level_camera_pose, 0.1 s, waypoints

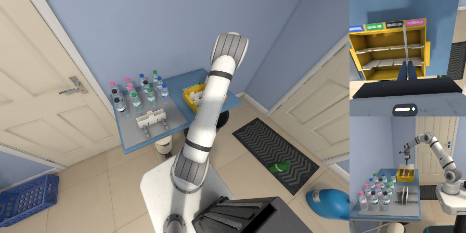R 296 535 719, -2 100 4, 90 0 44, 4. Base. Camera 692, 0 80 60, 100 0 0
R574634430498600504590500544004 B500500500

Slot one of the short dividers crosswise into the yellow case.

R574636430500600501590500544000
